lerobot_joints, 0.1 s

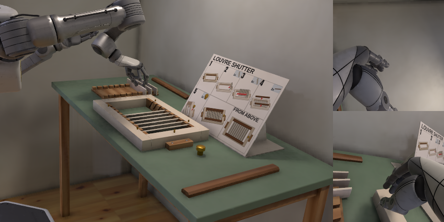R joints 102 26 -97 92 -123 92 -44, 650 -7 93, 30 -2 -95, 72 -66 24, 20, tips 17 43 134, 25 79 137, 7 78 137, -11 43 72. L joints -5 31 13 128 -114 11 -89, 517 284 298, 47 -69 56, -85 -52 8, 104, tips 9 10 133, 25 -112 135, 6 -113 135, -11 -113 131. Torso joints 614. Base. Camera -189 -1518 577, 52 79 -33, 84 -53 8
{"right_j1.pos": 101.9, "right_j2.pos": 25.6, "right_j3.pos": -97.5, "right_j4.pos": 91.8, "right_j5.pos": -122.6, "right_j6.pos": 92.1, "right_j7.pos": -44.4, "right_grip.pos": 19, "right_thumb_x.pos": 17.3, "right_thumb_y.pos": 42.7, "right_thumb_z.pos": 134.0, "right_index_x.pos": 25.4, "right_index_y.pos": 79.2, "right_index_z.pos": 136.7, "right_middle_x.pos": 6.9, "right_middle_y.pos": 77.8, "right_middle_z.pos": 137.5, "right_ring_x.pos": -10.9, "right_ring_y.pos": 43.5, "right_ring_z.pos": 71.6, "left_j1.pos": -4.9, "left_j2.pos": 30.9, "left_j3.pos": 12.9, "left_j4.pos": 127.5, "left_j5.pos": -114.1, "left_j6.pos": 10.8, "left_j7.pos": -89.5, "left_grip.pos": 100, "left_thumb_x.pos": 8.8, "left_thumb_y.pos": 9.9, "left_thumb_z.pos": 133.1, "left_index_x.pos": 24.9, "left_index_y.pos": -112.5, "left_index_z.pos": 134.8, "left_middle_x.pos": 6.5, "left_middle_y.pos": -112.5, "left_middle_z.pos": 135.3, "left_ring_x.pos": -11.4, "left_ring_y.pos": -113.2, "left_ring_z.pos": 131.3, "t1.pos": 613.6, "forward.pos": 0.0, "left.pos": 0.0, "turn_left.pos": 0.0}

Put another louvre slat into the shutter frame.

{"right_j1.pos": 102.8, "right_j2.pos": 22.3, "right_j3.pos": -98.3, "right_j4.pos": 89.8, "right_j5.pos": -127.7, "right_j6.pos": 87.2, "right_j7.pos": -48.2, "right_grip.pos": 19, "right_thumb_x.pos": 17.2, "right_thumb_y.pos": 43.2, "right_thumb_z.pos": 134.2, "right_index_x.pos": 25.2, "right_index_y.pos": 78.3, "right_index_z.pos": 136.5, "right_middle_x.pos": 6.9, "right_middle_y.pos": 77.1, "right_middle_z.pos": 137.3, "right_ring_x.pos": -10.9, "right_ring_y.pos": 43.4, "right_ring_z.pos": 72.2, "left_j1.pos": -4.9, "left_j2.pos": 30.9, "left_j3.pos": 12.9, "left_j4.pos": 127.5, "left_j5.pos": -114.1, "left_j6.pos": 10.8, "left_j7.pos": -89.5, "left_grip.pos": 100, "left_thumb_x.pos": 8.8, "left_thumb_y.pos": 9.9, "left_thumb_z.pos": 133.1, "left_index_x.pos": 24.9, "left_index_y.pos": -112.5, "left_index_z.pos": 134.8, "left_middle_x.pos": 6.5, "left_middle_y.pos": -112.5, "left_middle_z.pos": 135.3, "left_ring_x.pos": -11.4, "left_ring_y.pos": -113.2, "left_ring_z.pos": 131.3, "t1.pos": 613.6, "forward.pos": 0.0, "left.pos": 0.0, "turn_left.pos": 0.0}
